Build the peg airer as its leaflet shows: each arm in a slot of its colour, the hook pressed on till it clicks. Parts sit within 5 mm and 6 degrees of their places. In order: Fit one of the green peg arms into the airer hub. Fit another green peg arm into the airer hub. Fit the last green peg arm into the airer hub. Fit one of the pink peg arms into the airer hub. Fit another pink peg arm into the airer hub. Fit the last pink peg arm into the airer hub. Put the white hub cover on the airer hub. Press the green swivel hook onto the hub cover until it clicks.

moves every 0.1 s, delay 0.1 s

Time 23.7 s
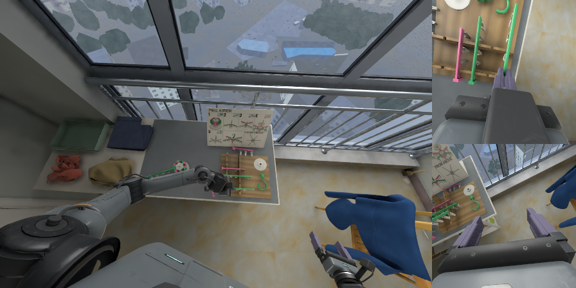C567 R613674216521573564594503466094e539627126 L521711270540592499496500400005e416641260 E522567

L471488522500485500500
L467494526500483500500e471492498
L465497527500481500500e470491498
L465497528500481500500
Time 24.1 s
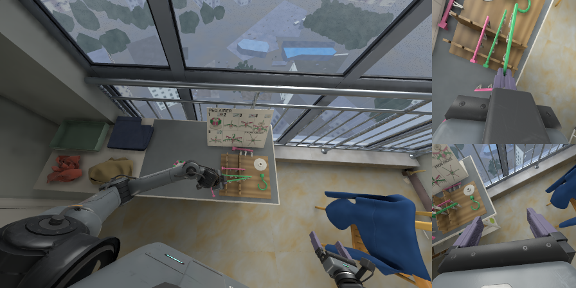C567 R613674216521573564594503466094e539627126 L509705279539592507518500402005e405638258 E522567

L464498527500481500500
L464499527500481500500
L464499528500481500500
L464499528500481500500
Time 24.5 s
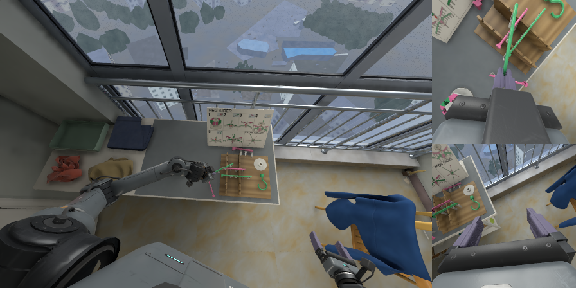C567 R613673216521573564594503466094e540627126 L493704291535592518546500411005e393634256 E522567

L463500528500481500500
L463501527501481500500
L463501527501481500500
L463501527500481500500
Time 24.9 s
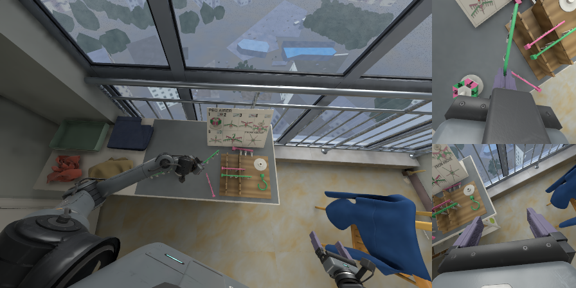C567 R613673216521573564594503466094e540627126 L477704304529592528570500429005e385630253 E522567

L463502527500481500500
L463502527500481501500e491492499
L463503526500481501500
L464504526500482500500
